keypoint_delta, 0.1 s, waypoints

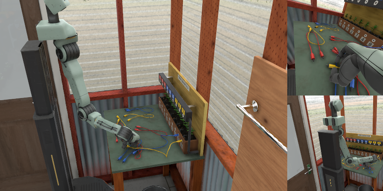R -136 1101 1434, -27 94 21, 60 0 80, 12, tips 22 34 129, 24 78 131, 8 52 89, -13 48 79. Base. Camera 1121, -1 45 89, 100 2 0

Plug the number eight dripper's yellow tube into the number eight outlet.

R500518507501500500500500500t500501500i500500500m500500500r500500500 B500500501
